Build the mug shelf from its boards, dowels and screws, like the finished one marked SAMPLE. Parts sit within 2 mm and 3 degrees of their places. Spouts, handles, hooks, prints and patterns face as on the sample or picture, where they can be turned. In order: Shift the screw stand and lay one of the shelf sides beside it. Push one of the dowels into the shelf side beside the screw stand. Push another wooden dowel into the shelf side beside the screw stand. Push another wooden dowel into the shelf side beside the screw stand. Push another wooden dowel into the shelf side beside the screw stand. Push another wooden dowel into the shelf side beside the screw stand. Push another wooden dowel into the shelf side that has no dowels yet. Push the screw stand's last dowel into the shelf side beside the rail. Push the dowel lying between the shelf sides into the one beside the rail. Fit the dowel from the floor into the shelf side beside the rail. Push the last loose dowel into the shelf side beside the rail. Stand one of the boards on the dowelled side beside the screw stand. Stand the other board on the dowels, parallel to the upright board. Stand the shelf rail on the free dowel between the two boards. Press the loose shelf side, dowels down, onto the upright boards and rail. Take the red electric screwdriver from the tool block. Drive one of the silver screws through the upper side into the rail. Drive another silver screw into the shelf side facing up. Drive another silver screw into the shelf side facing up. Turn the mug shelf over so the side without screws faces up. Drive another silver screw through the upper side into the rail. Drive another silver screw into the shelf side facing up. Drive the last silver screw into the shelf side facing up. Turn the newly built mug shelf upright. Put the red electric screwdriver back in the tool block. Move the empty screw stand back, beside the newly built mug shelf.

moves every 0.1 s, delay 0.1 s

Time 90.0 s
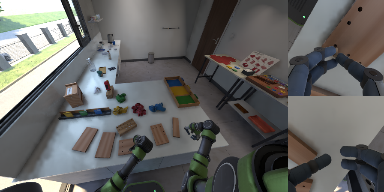C543 R601695341501600497565497424013t500484630i512515630m488514630e563654259 L492702322500600503435497576000t500508645i512491647m488496645e448655241 E494543

hold
L500499499
hold
R498498499
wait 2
R499499499
hold
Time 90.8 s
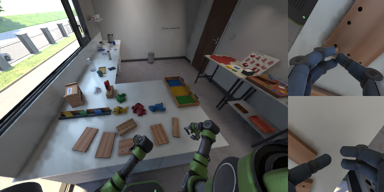C543 R600695341501600497566497425013t500484630i512515630m488514630e563654259 L492702322500600503435497576000t500508645i512491647m488496645e449655241 E494543

hold
L499500499497500499500
L498501499495500498500
L497502500493500498500
L497502500492500498500
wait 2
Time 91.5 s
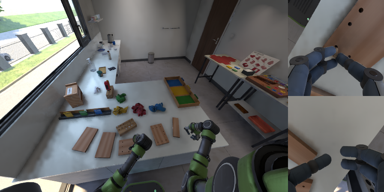C543 R600695341501600497566497425013t500484630i512515630m488514630e563654259 L492702322502600497435504576000t500508645i512491647m488496645e450655243 E494543

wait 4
L499500499
hold
hold
L499501499
L499503499
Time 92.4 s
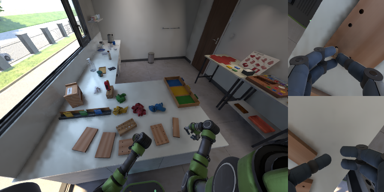C543 R600695341501600497566497425013t500484630i512515630m488514630e563654259 L492703322502600494435506576000t500508645i512491647m488496645e450655243 E494543

L499505498
L499505498
L499506499
L499505499
L499504499
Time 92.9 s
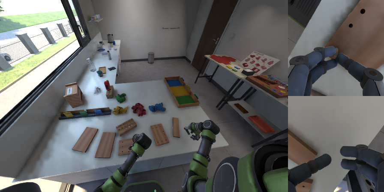C543 R600695341501600497566497425013t500484630i512515630m488514630e563654259 L492705322502600494435506576000t500508645i512491647m488496645e450655243 E494543

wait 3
Lt500498500i500504499
Lt500499500i500500501
Lt500502500i500498500m500498500
Lt500503499i500497499m500497500
Lt500504499i500496499m500495500
Lt500505500i500495500m500493501
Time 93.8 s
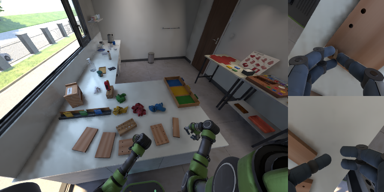C543 R600695341501600497566497425013t500484630i512515630m488514630e563654259 L491705322502600494435506576000t500510645i512489647m488495645e450655243 E494543

Li500497500m500493501
Lt500503501
Lm500496501
hold
L500496499t500501500
L500490499
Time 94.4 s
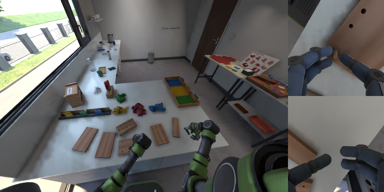C543 R600695341501600497566497425013t500484630i512515630m488514630e563654259 L491705322502600494435506576012t500515645i512486646m488486646e450655243 E494543

L501486496502500501500
L503487492507500504500
L505491487511500507500
L506495485513500509500
L505499487511500507500
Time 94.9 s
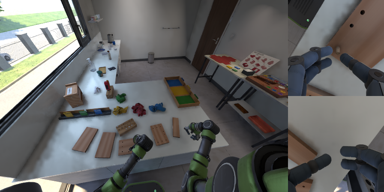C543 R600695341501600497566497425013t500484630i512515630m488514630e563654259 L492701320498600500435499576013t500516645i512486646m488486646e449655241 E494543

L503504491
L501509495503500502500
L500513498
L500515499
L499517499
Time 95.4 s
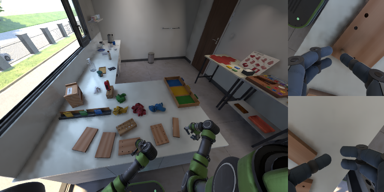C543 R600695341501600497566497425013t500484630i512515630m488514630e563654260 L494703317492599510436487576013t500516645i512485646m488486646e447655239 E494543

L500516499
hold
Lt500501502
Lt500501503
hold
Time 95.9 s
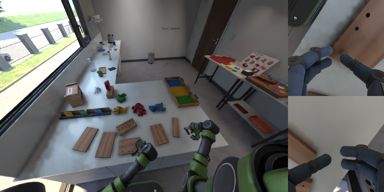C543 R600695342501600497566497425013t500484630i512515630m488514630e563654260 L494705318491599512436485575012t500515644i512485646m488486646e448655240 E494543

hold
L499505499t500501503
L499495499t500501503
L497480502t500501503
L493466507498501498500
L481465520498502498500t500500499
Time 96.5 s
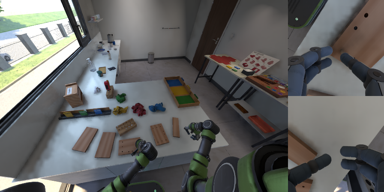C543 R600695341501600497566497425013t500484630i512515630m488514630e563654259 L493701318491599510436486575013t500516647i512485646m488486646e447655239 E494543

L468475534498503498500
L457488546498503498500t500499498
L452495552498503498500
L451498554498504498500
L450499554499504498500
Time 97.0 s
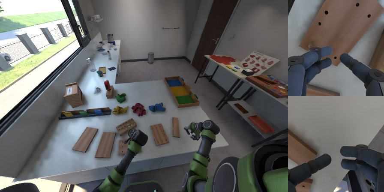C543 R600695341501600497566497425013t500484630i512515630m488514630e563654260 L480693334495600507438491578012t500515645i512485646m488486646e449655243 E494543

L451500554499504497500
L451500553499504497500
L452500552499504498500
L455500549499503498500
L464503539499502499500
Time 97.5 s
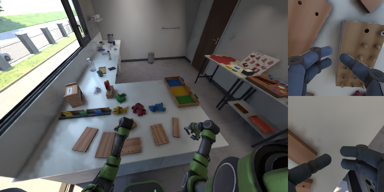C543 R600695341501600497566497425013t500484630i512515630m488514630e563654259 L460693356499600504443496582012t500515645i512485646m488486646e450653255 E494543

L474504528500502499500
L485504514
hold
hold
L500500499500500500500
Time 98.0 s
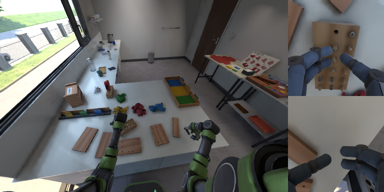C543 R600695341501600497566497425013t500484630i512515630m488514630e563654259 L452695365500600504445497583012t500515645i512485646m488486646e449651264 E494543

hold
hold
L500506499
L500511498
L500515497
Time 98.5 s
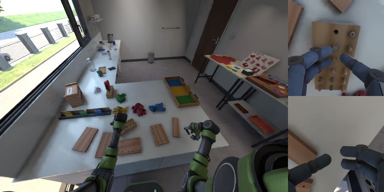C543 R600695341501600497566497425013t500484630i512515630m488514630e563654259 L452696366500600503445497583012t500515645i512485646m488486646e449651264 E494543

L500514498
L500510498
hold
hold
L499500499
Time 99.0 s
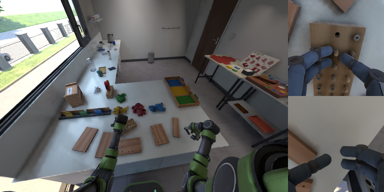C543 R600695341501600497566497425013t500484630i512515630m488514630e563654259 L452700365500600503445497583012t500515645i512485646m488486646e449651263 E494543

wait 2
Lt500495500i500504500m500505500
hold
Lt500495500i500504500
Lt500495500i500504500m500505500
Lt500495500i500504500m500505500
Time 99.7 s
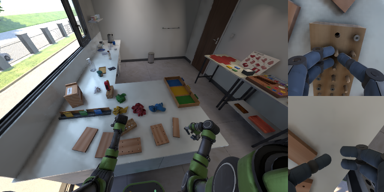C543 R600695341501600497566497425013t500484630i512515630m488514630e563654259 L452701365500600503445497583004t500510645i512489646m488490646e449651263 E494543

Lt500497500i500502500m500505500
Lt500498499i500502499m500501499
Lt500496497i500504498m500502498
Lt500494496i500505497m500502498
Lt500494498i500507498m500503499
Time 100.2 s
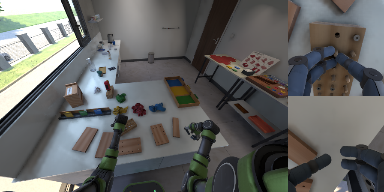C543 R600695341501600497566497425013t500484630i512515630m488514630e563654259 L452700365500600503445497583000t500508645i512490647m488495645e449651263 E494543

Li500507498
Lt500496499
hold
Li500507497
hold
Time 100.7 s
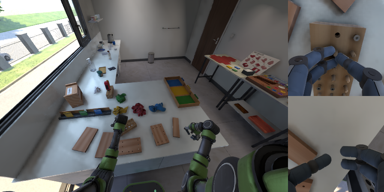C543 R600695341501600497566497425013t500484630i512515630m488514630e563654259 L452700365500600503445497583000t500507645i512490647m488496645e449651263 E494543

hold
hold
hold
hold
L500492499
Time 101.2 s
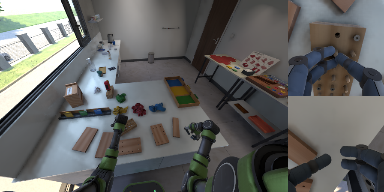C543 R600695341501600497566497425013t500484630i512515630m488514630e563654259 L452700365500600503445497583000t500507645i512490647m488496645e449651263 E494543

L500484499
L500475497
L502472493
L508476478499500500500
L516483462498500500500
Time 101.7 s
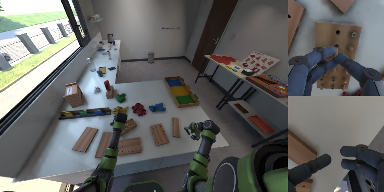C543 R600695341501600497566497425013t500484630i512515630m488514630e563654259 L452693364500600504445497583000t500507645i512490647m488496645e449651263 E494543

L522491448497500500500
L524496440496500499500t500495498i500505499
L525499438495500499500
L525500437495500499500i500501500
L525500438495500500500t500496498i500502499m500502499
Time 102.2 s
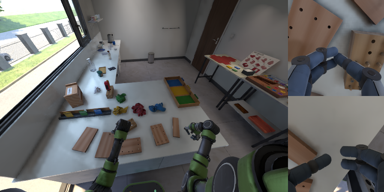C543 R600695341501600497566497425013t500484630i512515630m488514630e563654259 L461690343501600499445501583000t500505644i512495645m488496645e449654249 E494543

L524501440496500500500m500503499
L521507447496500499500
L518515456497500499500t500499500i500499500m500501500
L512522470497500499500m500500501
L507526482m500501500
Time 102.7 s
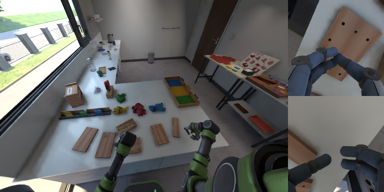C543 R600695341501600497566497425013t500484630i512515630m488514630e563654260 L471693321501600494445505583000t500505644i512494645m488496646e444655234 E494543

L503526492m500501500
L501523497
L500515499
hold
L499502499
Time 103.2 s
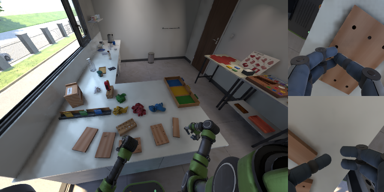C543 R600695341501600497566497425013t500484630i512515630m488514630e563654259 L472702318501600493445507583000t500505645i512494645m488495646e442655230 E494543

hold
hold
L499490499t500500499m500500499
L498481501t500504500i500497501m500496500
L493474513501500500500t500509501i500493501m500492500
L486475528502500500500t500510501i500492501m500491501
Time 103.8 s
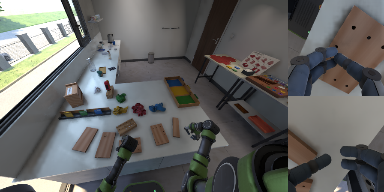C543 R600695341501600497566497425013t500484630i512515630m488514630e563654259 L472700318501600493445507583000t500506644i512494645m488495646e442655231 E494543

L479482545503500501500
L473490556503500501500
L470496563504500501500
L469498565504500500500
L468499565505499501500
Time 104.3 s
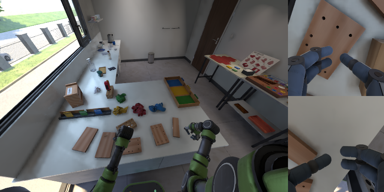C543 R600695341501600497566497425013t500484630i512515630m488514630e563654259 L464693335501600496445504583012t500515645i512486646m488486647e447655243 E494543

L469499565505499501500
L469499563505500501500
L472500559504500501500
L477502547504500500500
L484504533
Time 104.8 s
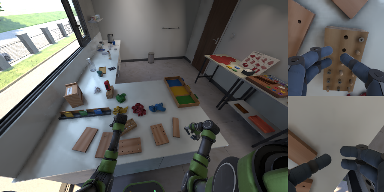C543 R600695341501600497566497425013t500484630i512515630m488514630e563654259 L451693362500600501444499583013t500516645i512486646m488486647e449651263 E494543

L491504517
L496502507
hold
L499499499
hold
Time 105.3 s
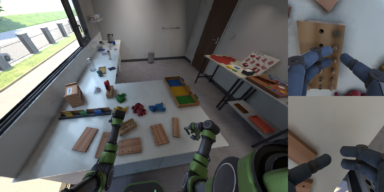C543 R600695341501600497566497425013t500484630i512515630m488514630e563654259 L447695371500600503444497583013t500516645i512486646m488486647e449649269 E494543

hold
L500506499
L500512498
L500517498
L499516498
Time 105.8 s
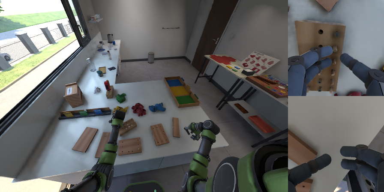C543 R600695341501600497566497425013t500484630i512515630m488514630e563654259 L447697371500600504444497583013t500516645i512486646m488486647e449649269 E494543

L499511499
hold
hold
L500500499
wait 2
Lt500495500i500504500m500505500
hold
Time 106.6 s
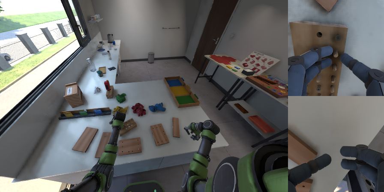C543 R600695341501600497566497425013t500484630i512515630m488514630e563654259 L447701371500600504444497583012t500516645i512486646m488486647e449650269 E494543

Li500504500m500505500
Lt500495500i500504500m500505500
Lt500495500i500504500m500505500
Li500504500m500505500
Lt500499499i500502499m500501499
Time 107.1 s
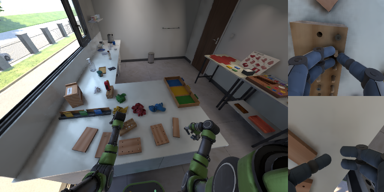C543 R600695341501600497566497425013t500484630i512515630m488514630e563654259 L447701371500600504444497583001t500509646i512490647m488493647e449650269 E494543

L499500499t500496497i500504498m500502498
Lt500495497i500505498m500502498
Lt500494498i500506498m500503499
hold
hold
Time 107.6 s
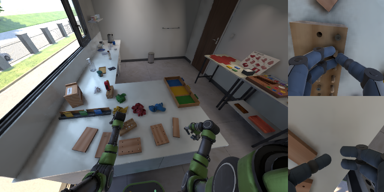C543 R600695341501600497566497425013t500484630i512515630m488514630e563654259 L447701371500600504444497583000t500508644i512490646m488496645e449650268 E494543

hold
Li500507497
hold
hold
hold
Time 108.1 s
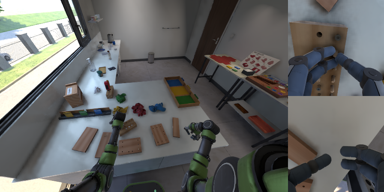C543 R600695341501600497566497425013t500484630i512515630m488514630e563654259 L447701371500600504444497583000t500507645i512490646m488497645e449650268 E494543

hold
hold
hold
hold
hold
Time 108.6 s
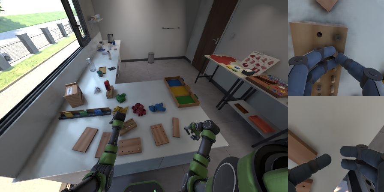C543 R600695341501600497566497425013t500484630i512515630m488514630e563654259 L447701371500600504444497583000t500507645i512490646m488497645e449650268 E494543

hold
hold
hold
hold
L500498499
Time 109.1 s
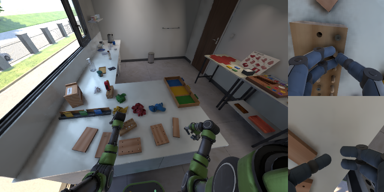C543 R600695341501600497566497425013t500484630i512515630m488514630e563654259 L447701371500600504444497583000t500507645i512490646m488497645e449650268 E494543

L500496499
L500494499
L499493499
L499493499
L499493499
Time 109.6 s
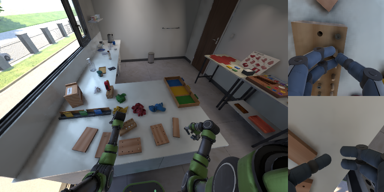C543 R600695341501600497566497425013t500484630i512515630m488514630e563654259 L447699371500600504444497583000t500507645i512490646m488497645e449650268 E494543

hold
hold
hold
hold
L500492499
L500484497
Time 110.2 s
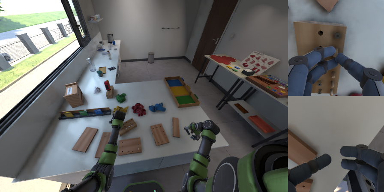C543 R600695341501600497566497425013t500484630i512515630m488514630e563654259 L447698371500600504444497583000t500507645i512490646m488497645e449650269 E494543

L504477490
L508477480499500501500
L516483464498500500500
L522491450497500500500
L526497440496500499500
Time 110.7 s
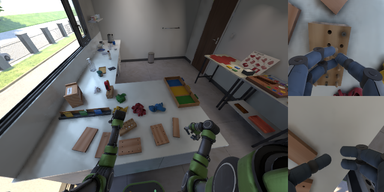C543 R600695341501600497566497425013t500484630i512515630m488514630e563654259 L450690366499600503444497583000t500507645i512490646m488497645e449651265 E494543

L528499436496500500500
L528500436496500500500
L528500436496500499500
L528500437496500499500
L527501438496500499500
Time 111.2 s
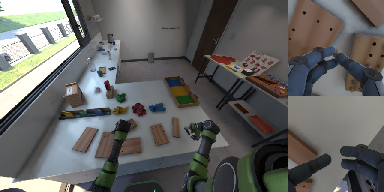C543 R600695341501600497566497425013t500484630i512515630m488514630e563654259 L461690341500600499444501583000t500507645i512490646m488497645e448655246 E494543

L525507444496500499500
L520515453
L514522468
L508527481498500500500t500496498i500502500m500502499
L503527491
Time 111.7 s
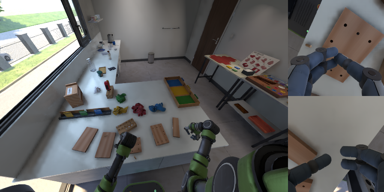C543 R600695341501600497566497425013t500484630i512515630m488514630e563654260 L471693320501600495444505583000t500505644i512495644m488496645e443655232 E494543

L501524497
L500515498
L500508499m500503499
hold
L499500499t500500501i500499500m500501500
